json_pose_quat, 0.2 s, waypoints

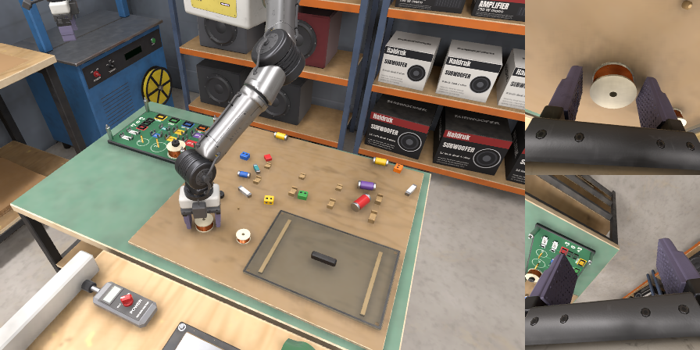R 420 -360 298, 0 1 -100, -57 -82 -1, 94. L 611 408 31, 0 0 -100, -67 75 0, 64. Base. Camera 1029 918 744, -60 -46 -66, -60 80 0
{"right": {"position": [0.420, -0.360, 0.298], "rotation": [0.003, -0.955, 0.296, 0.001], "gripper": 0.094}, "left": {"position": [0.611, 0.408, 0.031], "rotation": [0.001, -0.356, 0.934, -0.001], "gripper": 0.064}, "base": [0.000, 0.000, 0.000]}

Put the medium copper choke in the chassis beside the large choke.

{"right": {"position": [0.420, -0.360, 0.297]}, "left": {"gripper": 0.024}}
